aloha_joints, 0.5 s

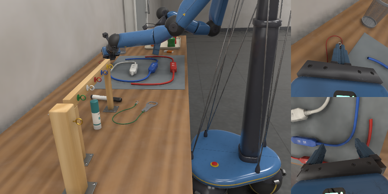R joints -24 5 110 11 -100 -169, 456 -4 50, 15 27 -95, 29 -93 -22, 94. L joints -1 33 50 51 -53 110, 733 60 28, 51 -63 -58, -78 -63 0, 4. Torso joints 705. Base. Camera 117 1437 409, 25 -88 -40, -97 -26 -5
[-0.026, 0.571, 0.879, 0.884, -0.933, 1.915, 0.04, -0.417, 0.092, 1.923, 0.192, -1.752, -2.945, 1.00, 0.705, 0.000, 0.000, 0.000]

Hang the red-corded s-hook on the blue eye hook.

[0.108, 0.528, 1.146, 0.839, -1.186, 2.004, 0.00, -0.417, 0.092, 1.923, 0.192, -1.752, -2.945, 1.00, 0.705, 0.000, 0.000, 0.000]
